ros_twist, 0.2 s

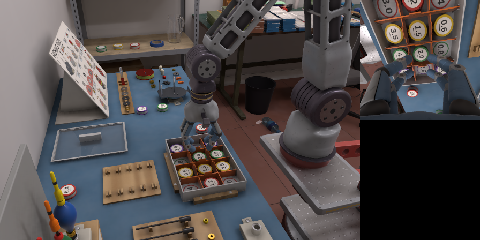R 682 -18 59, 0 0 -100, 99 -13 0, 31, tips 18 -23 147, 18 24 147, -18 23 147, -18 -23 147. Camera 903 634 583, -20 -82 -54, -97 24 0

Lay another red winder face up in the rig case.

twist: {linear: {x: -0.069, y: -0.181, z: 0.000}, angular: {x: 0.00, y: -0.02, z: -1.65}}
gripper: {position: 0.031}
thumb: {thumb_x: 0.000, thumb_y: 0.000, thumb_z: 0.000}
index: {index_x: 0.000, index_y: -0.006, index_z: 0.001}
middle: {middle_x: 0.000, middle_y: 0.000, middle_z: 0.000}
ring: {ring_x: 0.000, ring_y: 0.000, ring_z: 0.000}
